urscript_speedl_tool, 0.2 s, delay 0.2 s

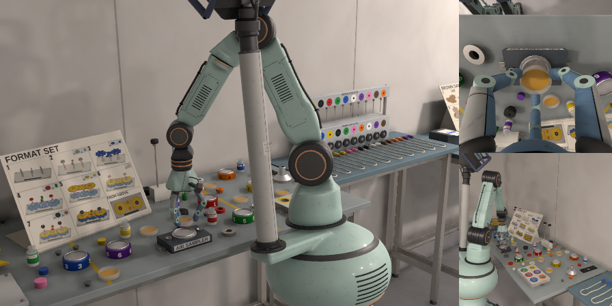R -145 609 1468, 0 100 -1, -100 0 -8, 49, tips 0 -32 146, 28 17 146, -28 16 146. Base. Camera 1539, -1 27 96, 100 2 0

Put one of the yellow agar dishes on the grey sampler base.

speedl(in_tool([-0.009, 0.003, 0.075, 0.00, 0.00, 0.00]), a=5)
rq_move(193)
set_thumb([0.000, 0.000, 0.000])
set_index([0.000, 0.000, 0.000])
set_middle([0.000, 0.000, 0.000])
set_base([0.000, 0.000, 0.00])
